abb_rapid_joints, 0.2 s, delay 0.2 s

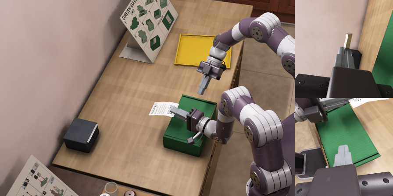R joints 13 44 15 83 -127 -66 42, 507 -127 163, -1 75 -66, 100 0 -2, 0. L joints -33 30 63 80 35 -83 -94, 539 25 165, 100 2 -1, -1 0 -100, 0. Torso joints 716. Base. Camera -104 911 1489, 44 -50 -75, -80 -60 -7
T_ROB_R: MoveAbsJ [13.1,44.1,15.1,82.7,-127.0,-65.6,42.4], vmax, fine, tool0;
T_ROB_R: g_MoveTo 0.0;
T_ROB_L: MoveAbsJ [-33.3,30.0,63.3,79.6,34.6,-83.5,-93.9], vmax, fine, tool0;
T_ROB_L: g_MoveTo 0.2;
Set_torso [715.6];
Set_base [0.0,0.0,0.0];

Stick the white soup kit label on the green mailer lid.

T_ROB_R: MoveAbsJ [13.1,44.2,15.1,82.6,-127.0,-65.6,42.4], vmax, fine, tool0;
T_ROB_L: MoveAbsJ [-52.6,33.0,63.6,78.6,52.8,-84.9,-93.2], vmax, fine, tool0;
T_ROB_L: g_MoveTo 0.0;
Set_base [0.1,-0.1,0.0];
